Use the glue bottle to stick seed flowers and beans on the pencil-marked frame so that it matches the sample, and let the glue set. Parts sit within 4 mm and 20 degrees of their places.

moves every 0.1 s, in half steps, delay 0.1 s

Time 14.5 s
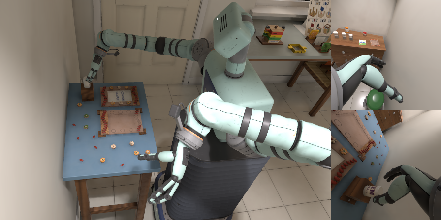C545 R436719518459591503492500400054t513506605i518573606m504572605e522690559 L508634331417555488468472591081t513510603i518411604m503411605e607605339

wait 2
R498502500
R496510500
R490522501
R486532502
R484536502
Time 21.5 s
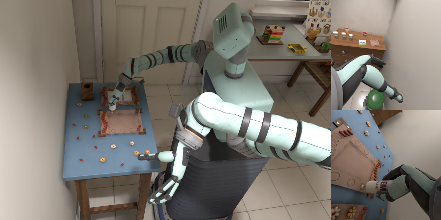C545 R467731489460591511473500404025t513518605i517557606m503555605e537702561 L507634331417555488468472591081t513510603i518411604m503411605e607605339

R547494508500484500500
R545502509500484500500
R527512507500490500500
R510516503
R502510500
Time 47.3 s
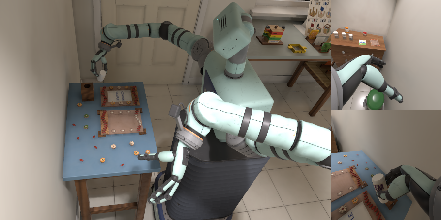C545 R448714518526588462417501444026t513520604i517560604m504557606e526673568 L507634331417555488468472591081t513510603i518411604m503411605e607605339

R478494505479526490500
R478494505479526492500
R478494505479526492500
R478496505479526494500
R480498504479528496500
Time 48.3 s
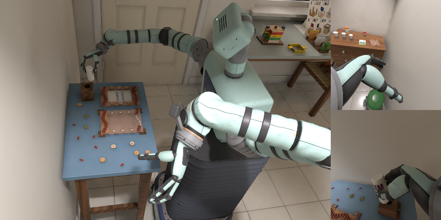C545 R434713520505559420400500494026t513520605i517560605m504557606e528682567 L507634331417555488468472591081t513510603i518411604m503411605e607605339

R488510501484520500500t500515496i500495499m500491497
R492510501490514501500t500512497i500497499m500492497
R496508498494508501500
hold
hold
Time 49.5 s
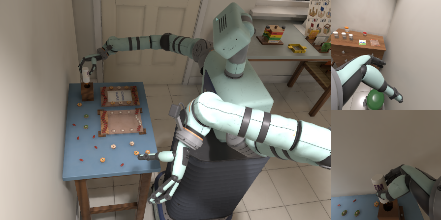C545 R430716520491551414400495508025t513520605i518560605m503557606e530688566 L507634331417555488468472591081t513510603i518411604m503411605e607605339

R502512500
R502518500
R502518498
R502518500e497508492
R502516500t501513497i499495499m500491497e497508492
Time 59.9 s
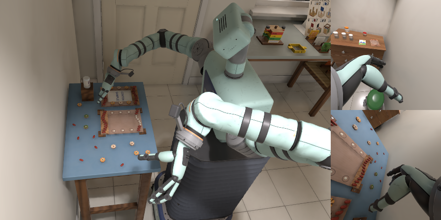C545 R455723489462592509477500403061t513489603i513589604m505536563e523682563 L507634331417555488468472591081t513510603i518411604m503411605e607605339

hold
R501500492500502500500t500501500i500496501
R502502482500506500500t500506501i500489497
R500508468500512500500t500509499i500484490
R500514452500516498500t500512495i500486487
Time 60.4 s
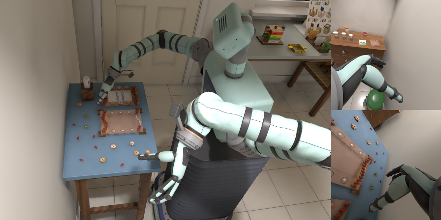C545 R455724486462592510474500403053t513493604i513580603m505537562e521684561 L508634331417555488468472591081t513510603i518411604m503411605e607605339

R500520434500522498500t500513488i500489490
R498526418498530498500t500511488i501490496
R497530408498534496500t500511491i501490499
R498532402497534494500t500510496i501490500
R498536402493534493500t501510499i501495500
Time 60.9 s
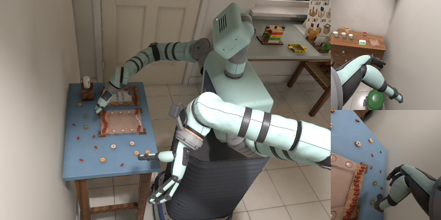C545 R454732466470594518450500413025t513512591i514561592m505537562e511698540 L507634331417555488468472591081t513510603i518411604m503411605e607605339

R499538405491534489500i500499500
R500538411488532487500t500501499i500498499m500500499
R500538419484528486500t500496500i500498500m500499500
R501536437482522484500t500501500m500500501
R499532456480516484500t500503500m500500501
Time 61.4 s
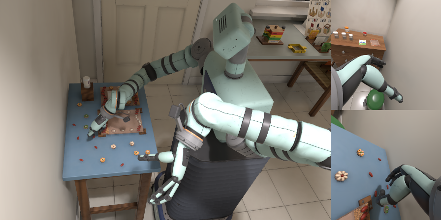C545 R455742443485598515428500430016t514518590i514557591m505537562e509706519 L508634330417555488468472591081t513510603i518411604m503411605e607605339

R499524476480510486500t501505500
R501516490482506488500t500501500i500499500
R502508498489502491500t501503499i501495498m500500499
R502504502494500497500t500501500i500500499m500500499
R500500502t500502499i500499499
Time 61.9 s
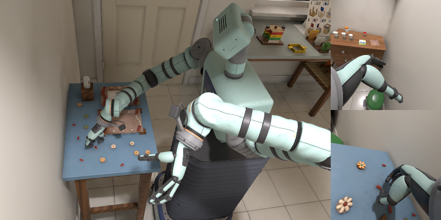C545 R455749435499600502422501437012t514521591i515555591m505536562e510709513 L508634331417555488468472591081t513510603i518411604m503411605e607605339

R500498502498500500500t500501500i499502501m500500501
hold
R502496502
Ri500501500
hold
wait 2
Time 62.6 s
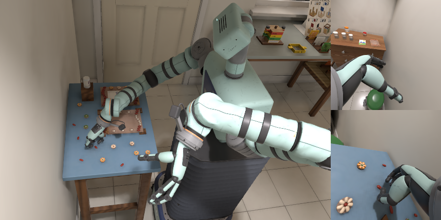C545 R455749435500600500423500437010t514523590i515556591m505536563e511709514 L508634331417555488468472591081t513510603i518411604m503411605e607605339

hold
hold
R500498504
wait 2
R502496502
hold
R502498502500498500500
R502500502500496500500
R502502500500494500500
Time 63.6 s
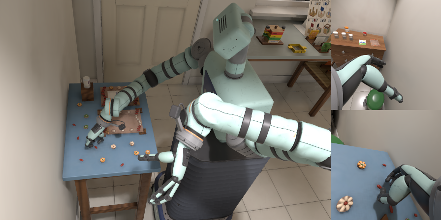C545 R455750435500600500423500436010t514523590i515556591m505536563e511709514 L508634331417555488468472591081t513510603i518411604m503411605e607605339

R502506500500492500500
R500510500500488500500
R500512500500486500500
R502516502500488500500
R504518502498492500500
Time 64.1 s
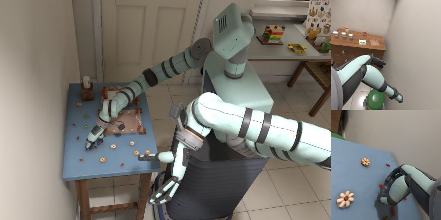C545 R455753435500600501430500429010t514523590i515556591m505536563e510709514 L508634331417555488468472591081t513510603i518411604m503411605e607605339

R502514502498496500500
R502508502500498500500
R502508502
Rt500499501i500500502
hold
hold
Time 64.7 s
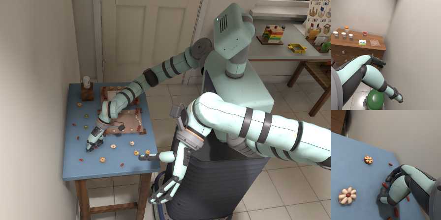C545 R455755435500600500432500427010t514523590i515555590m505536563e510709514 L508634331417555488468472591081t513510603i518411604m503411605e607605339

R502504502
R502500502t500502501i500499502
Rt500504501i500496501
hold
Rt500504500i500495500
Ri500496501
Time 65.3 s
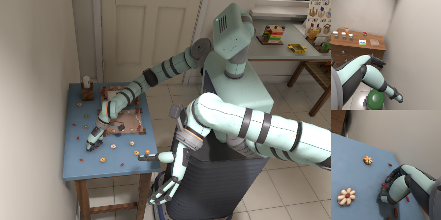C545 R455755435500600500432500427005t514526590i515552591m505536563e510709514 L508634330417555488468472591081t513510603i518411604m503411605e607605339

Ri500496501
Ri500496501
Rt500502500i500496500
Rt500503500i500496500
Rt500500499i500499500m500500499
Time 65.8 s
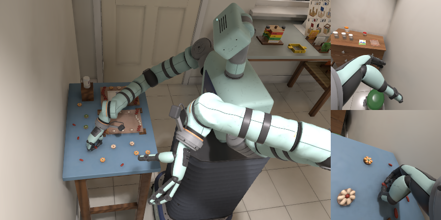C545 R455755435500600500432500427000t514529591i516547591m505536563e510709514 L508634330417555488468472591081t513510603i518411604m503411605e607605339

Rt501502498i501498498m500500498
Rt501505497i501496497m500500497
Rm500500497
Ri501496499m500500497
Rm500500497
Ri500495499
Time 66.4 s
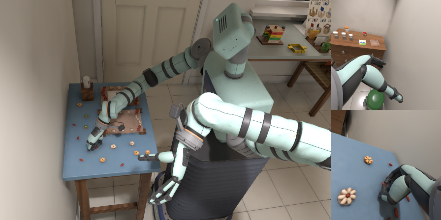C545 R455755435500600500432500427000t515530589i516546590m505536559e510709514 L508634331417555488468472591081t513510603i518411604m503411605e607605339

Rm500500497
Ri500495498
R502498502502500502500
R502494504504500504500t501505498m500500498
R502486504509500507500
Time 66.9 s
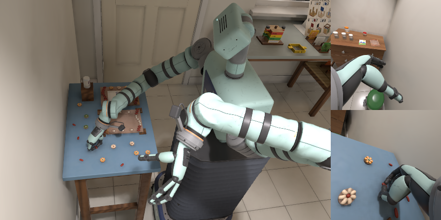C545 R455755435499600501432500426000t515530589i516546591m505536555e510709514 L508634330417555488468472591081t513510603i518411604m503411605e607605339

R504476504511498511500
R511468507514496516500t500506498i501495497m500501499
R516464514518494520500
R525464527519488522500
R535464538519482522500
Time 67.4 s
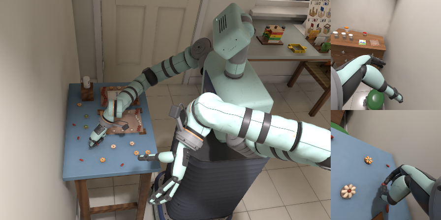C545 R457748438484598514435500424000t515530590i516546591m505537553e510708518 L508634330417555488468472591081t513510603i518411604m503411605e607605339

R546468549517476520500
R555476558512472515500
R560482565507468511500
R563488571505464507500
R565494573502464502500
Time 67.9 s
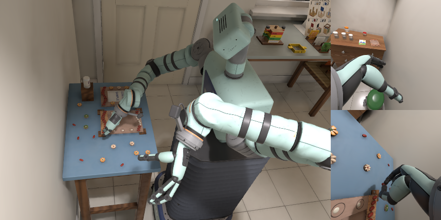C545 R468741451465592518454500411000t514530590i516546591m505537553e515706534 L508634331417555488468472591081t513510603i518411604m503411605e607605339

R565498573500464498500
R565500573500464496500
R565502571499466492500
R562506567498466486500
R556508564498468480500
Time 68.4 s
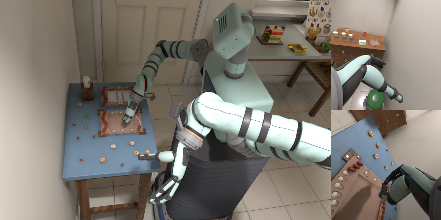C545 R487741472462593504489500401000t514530590i516546591m505537553e528688564 L508634331417555488468472591081t513510603i518411604m503411605e607605339

R547512553499474474500
R535514542500480470500
R526514529500486468500
R515512520500492470500
R507512511501496474500
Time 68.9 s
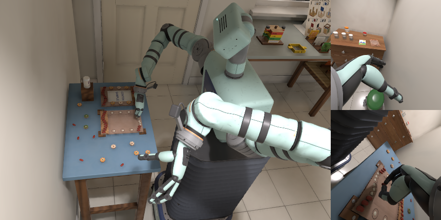C545 R498746484486599499510500400000t514530590i516546591m505537553e527675569 L507634331417555488468472591081t513510603i518411604m503411605e607605339

R504508503502498480500
R502504502503498488500
R502502502501500492500
hold
hold
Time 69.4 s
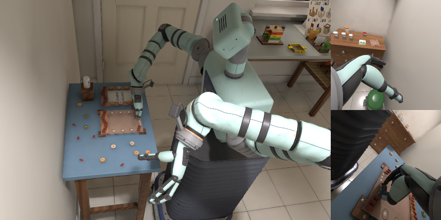C545 R499748485500600500511500401000t514530590i516546591m505537553e525676567 L507634331417555488468472591081t513510603i518411604m503411605e607605339

hold
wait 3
R502502500
R502506498
R502514498
R502518498
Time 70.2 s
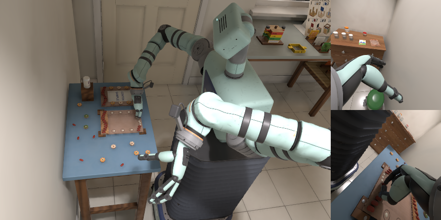C545 R499750485500600500511500401000t514530590i516546591m505537553e525678567 L508634331417555488468472591081t513510603i518411604m503411605e607605339

R500514500
R500508500t501504499i501495498
R502504500t500501499i500498499
Rt500499500i500501500
Rt500499500
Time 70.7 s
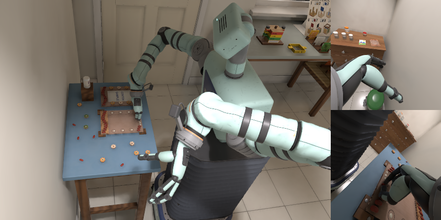C545 R499753485500600500511500401000t514529590i516547592m505537553e525679566 L508634331417555488468472591081t513510603i518411604m503411605e607605339

Rt500498500i500502500
Rt500497500i499503500
Rt500495500i499504500
Rt500495501
Rt500495501
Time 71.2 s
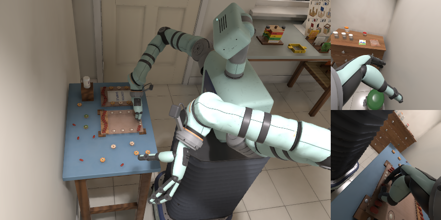C545 R499753485500600500511500401004t514527589i515550592m505537553e525679566 L508634331417555488468472591081t513510603i518411604m503411605e607605339

Rt500496501
hold
Rt500497501
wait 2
R504498504
R511496505500498500500
R515496504
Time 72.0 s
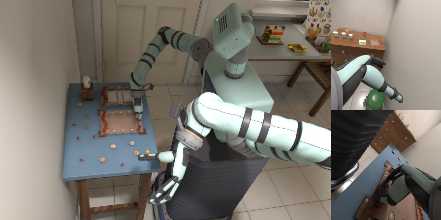C545 R500752485500600500511500401009t514523590i515551592m505537553e525679566 L507634331417555488468472591081t513510603i518411604m503411605e607605339

R516496502t500502500i500501500m500499503
R514498500t500503500i500502500m500500505
R510500501t500503500m500500505
R506500501m500500505
Rm500500504
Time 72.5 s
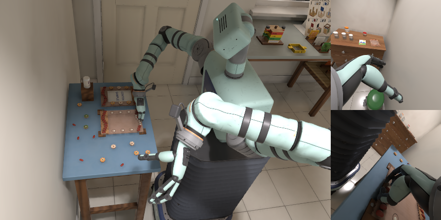C545 R503753486500600500512500401008t514525590i515553592m505537559e527679567 L508634331417555488468472591081t513510603i518411604m503411605e607605339

Rm500500503
Rt500504500i500495500m500500502
hold
Ri500495500
Rt500503500i500497500
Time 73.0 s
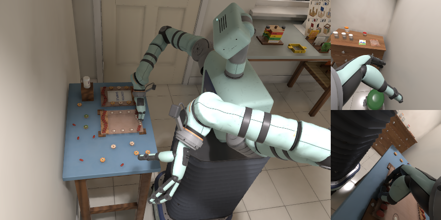C545 R503753486500600500512500401002t514529591i515549592m505537562e527679567 L508634331417555488468472591081t513510603i518411604m503411605e607605339

hold
Rt500503500i500499500
Rt500500499i500497499
Rt500501500i500499500
R498498500
R492498499i500501500
R488498497
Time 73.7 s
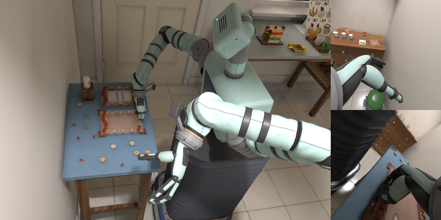C545 R502753486500600500512500401000t515531590i515547592m505537562e527679567 L508634331417555488468472591081t513510603i518411604m503411605e607605339

R488496497
R490496499
R492498499
R494498501
hold
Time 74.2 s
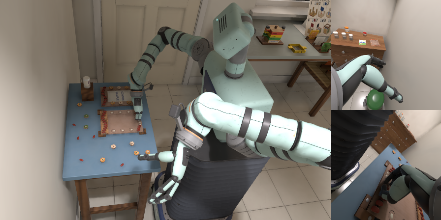C545 R499753485500600500512500401000t515531591i516547592m505537562e525679566 L508634331417555488468472591081t513510603i518411604m503411605e607605339

R502498500
R506494501
R508490501
R506484499
R500478500
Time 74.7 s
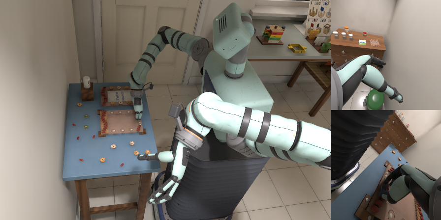C545 R500752485500600500512500401000t515532591i516547592m505537562e525678567 L507634331417555488468472591081t513510603i518411604m503411605e607605339

R492478499
R486482498
R484488498
R488494499
R496496500
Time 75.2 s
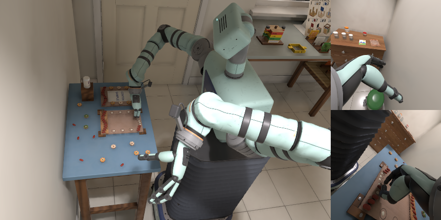C545 R496747485500600500512500401000t515532591i516547592m505537562e524677566 L507634331417555488468472591081t513510603i518411604m503411605e607605339

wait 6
R502498500
hold
hold
R500496500500500504500t500494500i499506500
R500496498499500506500t500491500i499508500
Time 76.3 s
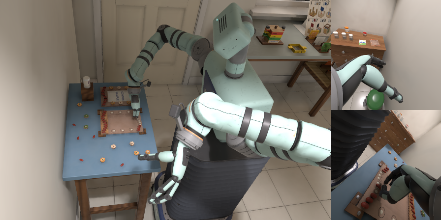C545 R496747485500600500512500401000t515532591i516548592m505537562e524676566 L508634331417555488468472591081t513510603i518411604m503411605e607605339

R502492498499500510500
R502488496498500516500
R501484490497496523500
R502482482497494527500
R498482466495490529500
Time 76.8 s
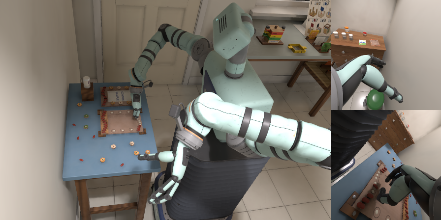C545 R495745483485599498514500401011t515523591i515555592m505537562e526676568 L508634331417555488468472591081t513510603i518411604m503411605e607605339

R496482448495484529500
R492482430495478525500
R488484417494472521500
R487490409496470515500
R489492405497468510500
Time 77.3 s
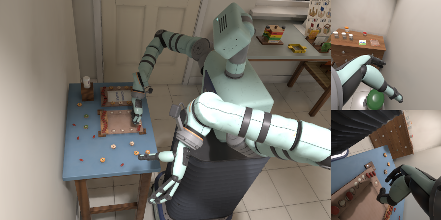C545 R492741465464593488533500406011t515523591i515555592m505537562e517685557 L507634331417555488468472591081t513510603i518411604m503411605e607605339

R488494401496468504500
R486496401498468500500
R486498401502468498500
R486500403503468496500
R487504405507470491500
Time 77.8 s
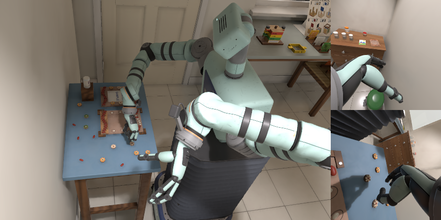C545 R489741437469592477560500420011t515523591i515555592m505537562e501690530 L507634331417555488468472591081t513510603i518411604m503411605e607605339

R488508413510472487500
R489512427516476484500
R493516442520482482500
R496516462520488482500
R497516478520492484500
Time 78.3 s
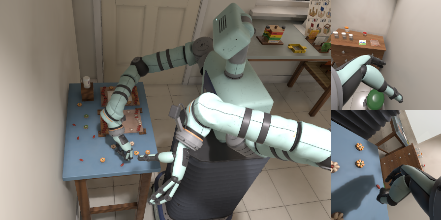C545 R486746416489598486577500436011t515523591i515555592m505537562e496688500 L507635330417555488468472591081t513510603i518411604m503411605e607605339

R499514490519496488500
R500508496515500490500
R502504500509500493500
R502502502506500497500
hold
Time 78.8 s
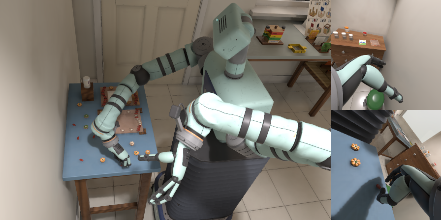C545 R486749414500600499579500439011t515523591i515555592m505537562e498687489 L508634330417555488468472591081t513510603i518411604m503411605e607605339

hold
hold
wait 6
R502500504
R504508504500500498500
R506516503
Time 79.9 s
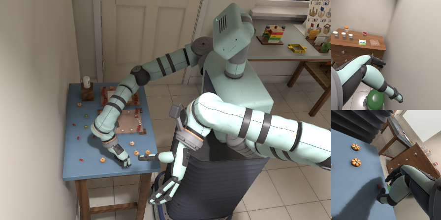C545 R486750414500600500579500439011t515523591i515555592m505537562e498688489 L508634330417555488468472591081t513510603i518411604m503411605e607605339

R506520503
R504518502
R502512502
R502504502500498500500
hold
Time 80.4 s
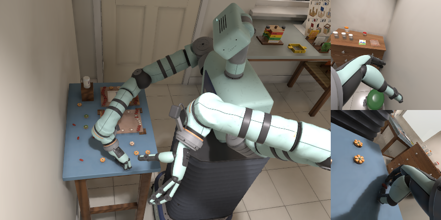C545 R487755414501600500579500439011t515523590i515555591m505537562e499690487 L508634330417555488468472591081t513510603i518411604m503411605e607605339

Ri500501501
Rt500503500i500498501
Rt500505500i500496501
hold
Ri500496500
Rt500502500i500496500
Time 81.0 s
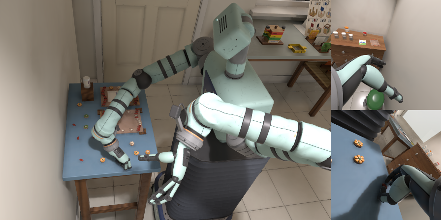C545 R487755414501600500579499439005t515527590i515552591m505537562e500690487 L508634330417555488468472591081t513510603i518411604m503411605e607605339

Ri500496500
Rt500502500i500496501
R502500504t500502501i500496501
Rt500503501i500496501
Rt500500499i500500499
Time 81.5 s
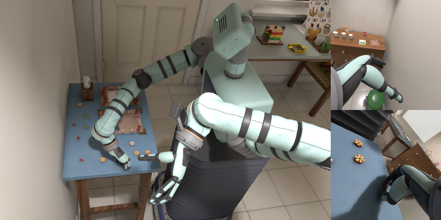C545 R487755414501600500579500439001t515529590i516547591m505537562e499690487 L508634330417555488468472591081t513510603i518411604m503411605e607605339

Rt501503498i501498498m500500498
Rt501505497i501496497m500500497
Rt501504498
Rt500505498m500500497
hold
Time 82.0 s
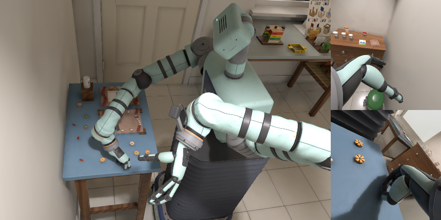C545 R487755414501600500579500439000t515530589i516547590m505537559e499690487 L508634330417555488468472591081t513510603i518411604m503411605e607605339

Rm500500497
Ri501495498
hold
R502496502498500502500m500500498
R502492504495500505500
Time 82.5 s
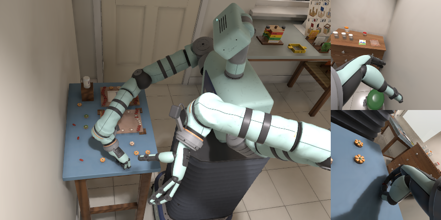C545 R487755414501600500579500439000t515530589i516546591m505537556e499690487 L508634330417555488468472591081t513510603i518411604m503411605e607605339

R503486506491502507500
R501478508487502510500t501505498m500501498
R503470512484504514500
R506466519480508516500
R508464533480512518500e496494587
